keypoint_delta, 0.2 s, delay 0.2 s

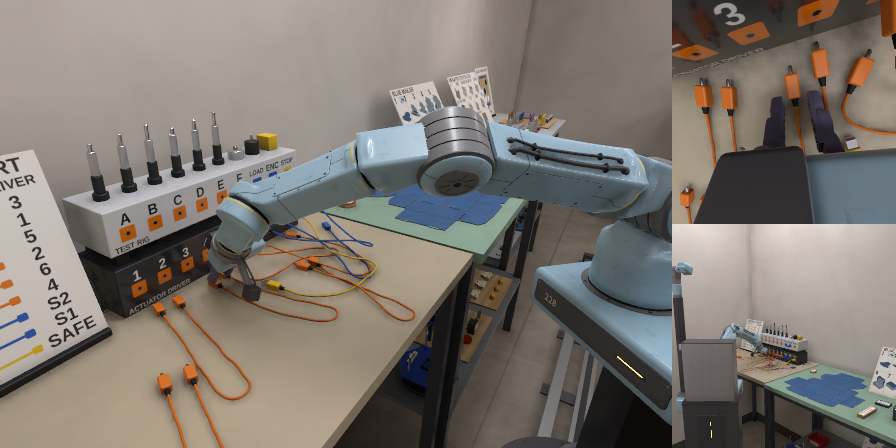R -225 429 705, -45 83 33, 59 0 80, 24. Base. Camera 1325, 0 41 91, 100 -1 0

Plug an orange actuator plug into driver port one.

R490518508500500499500500499 B500500500
